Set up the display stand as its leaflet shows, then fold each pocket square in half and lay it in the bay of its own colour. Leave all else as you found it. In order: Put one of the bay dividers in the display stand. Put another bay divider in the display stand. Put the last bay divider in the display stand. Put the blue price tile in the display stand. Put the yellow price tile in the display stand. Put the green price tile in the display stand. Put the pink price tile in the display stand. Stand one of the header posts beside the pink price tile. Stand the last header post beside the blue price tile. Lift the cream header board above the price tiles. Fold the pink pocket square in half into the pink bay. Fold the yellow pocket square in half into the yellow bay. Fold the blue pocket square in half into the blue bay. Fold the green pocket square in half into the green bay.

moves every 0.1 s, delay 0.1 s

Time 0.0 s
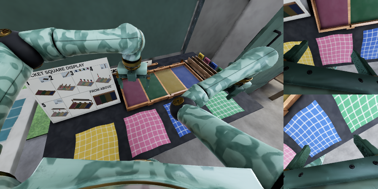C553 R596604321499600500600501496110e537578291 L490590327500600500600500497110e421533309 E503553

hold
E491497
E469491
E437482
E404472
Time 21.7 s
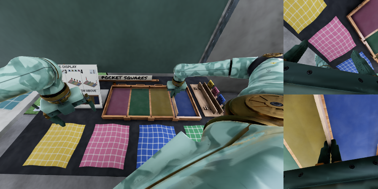C548 R555631361500600500600500498005e605545320 L434592300500600500581500558110e390535243 E465548

R500505500
R500504500
R500504500
R500505499
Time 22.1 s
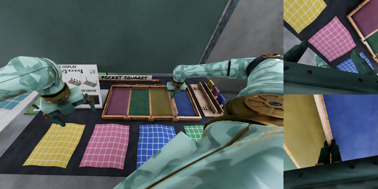C548 R555633361500600500600500498005e605546320 L434592299500600500581500558110e390535243 E465548

R500505499
R500504500
R500499500
hold
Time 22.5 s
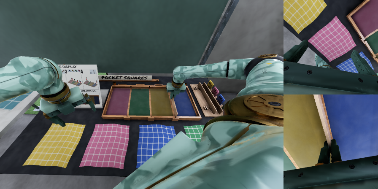C548 R555634362500600500600500498005e604546321 L434592300500600500581500558110e390535243 E465548

hold
hold
hold
hold
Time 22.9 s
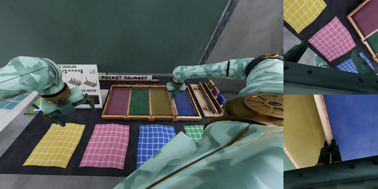C548 R555634361500600500600500498005e604546321 L434592300500600500581500558110e390535243 E465548

hold
R501499498
R501498497
R501500498
R500503499
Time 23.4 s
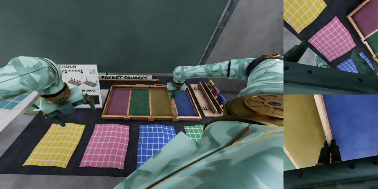C548 R555634361500600500600500498005e605546320 L434592300500600500581500558110e390535243 E465548

R500504499
R500499500
hold
R500500500
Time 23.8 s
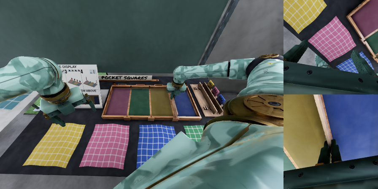C548 R555634361500600500600500498005e605546320 L434592299500600500581500558110e390535243 E465548

R500500499
hold
hold
R500501500
hold
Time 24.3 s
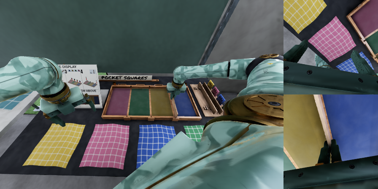C548 R555634361500600500600500498005e604546320 L434592299500600500581500558110e390535243 E465548

R500501499
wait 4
R500500500
hold
R500500500501501500500
hold
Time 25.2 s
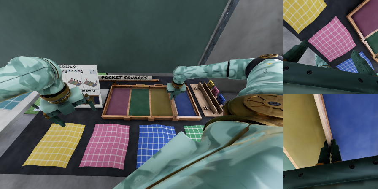C548 R555635360500600499600500498005e604546320 L434592300500600500581500558110e390535243 E465548

R499500501
hold
hold
hold
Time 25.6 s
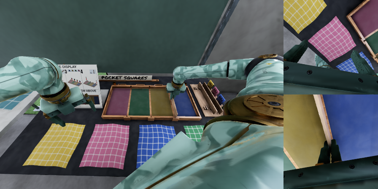C548 R555635361500600499600500497005e604546321 L434592300500600500581500558110e390535243 E465548

hold
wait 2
R500501499
R500502499
R500503500
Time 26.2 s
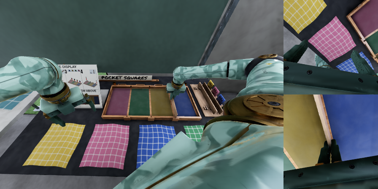C548 R555635361500600500600500497005e604547320 L434592300500600500581500558110e390535243 E465548

R500504500
R500504500
R500504499
R500504499
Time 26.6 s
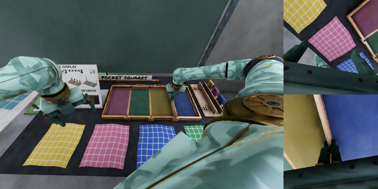C548 R555637361500600500600500497005e604547321 L434592299500600500581500558110e390535243 E465548

R500504500
R500504500
R500504499
R500504499
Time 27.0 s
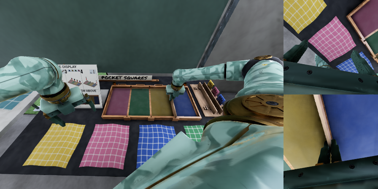C548 R555639361500600500600500497005e603548321 L434592299500600500581500558110e390535243 E465548

R500505499
R500500500500500500500
hold
hold
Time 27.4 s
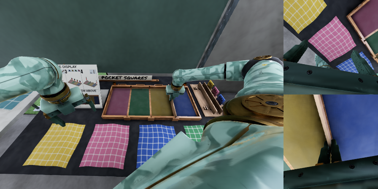C548 R555639361500600501600500497005e603548321 L434592299500600500581500558110e390535243 E465548

hold
hold
hold
R500500500500500500519
R500500499
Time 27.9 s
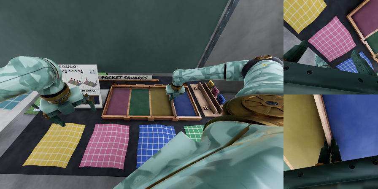C548 R555639361500600501600500497005e603548321 L434592300500600500581500558110e390535243 E465548

hold
hold
hold
hold
